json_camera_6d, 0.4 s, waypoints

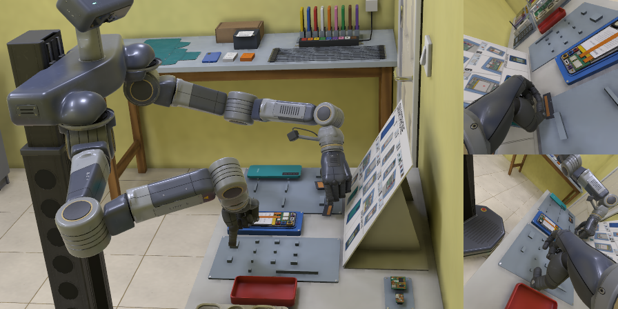R 9 191 1584, 8 91 40, 14 -41 90, 28, tips 16 17 107, 16 77 108, 6 44 74, -10 40 66, -21 39 59. L 263 132 1842, 8 92 38, 2 -39 92, 0, tips 18 -41 104, 19 -52 105, 7 -44 68, -10 -41 60, -21 -40 54. Base. Camera 895, -8 -91 -40
{"right": {"position": [0.009, 0.191, 1.584], "rotation": [-0.987, 0.011, 0.163, 0.144, -0.409, 0.901], "gripper": 0.028, "thumb": [0.016, 0.017, 0.107], "index": [0.016, 0.077, 0.108], "middle": [0.006, 0.044, 0.074], "ring": [-0.010, 0.040, 0.066], "little": [-0.021, 0.039, 0.059]}, "left": {"position": [0.263, 0.132, 1.842], "rotation": [-0.997, 0.067, 0.047, 0.017, -0.387, 0.922], "gripper": 0.000, "thumb": [0.018, -0.041, 0.104], "index": [0.019, -0.052, 0.105], "middle": [0.007, -0.044, 0.068], "ring": [-0.010, -0.041, 0.060], "little": [-0.021, -0.040, 0.054]}, "base": [0.000, 0.000, 0.000]}

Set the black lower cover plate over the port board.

{"right": {"position": [0.010, 0.191, 1.584], "rotation": [-0.987, 0.011, 0.163, 0.145, -0.409, 0.901], "gripper": 0.028, "thumb": [0.016, 0.017, 0.107], "index": [0.016, 0.076, 0.108], "middle": [0.006, 0.044, 0.074], "ring": [-0.010, 0.040, 0.066], "little": [-0.021, 0.040, 0.059]}, "left": {"position": [0.261, 0.130, 1.842], "rotation": [-0.918, 0.224, -0.327, -0.386, -0.321, 0.865], "gripper": 0.017, "thumb": [0.017, -0.025, 0.106], "index": [0.017, -0.069, 0.108], "middle": [0.006, -0.043, 0.073], "ring": [-0.010, -0.041, 0.065], "little": [-0.021, -0.040, 0.060]}, "base": [0.000, 0.000, 0.000]}
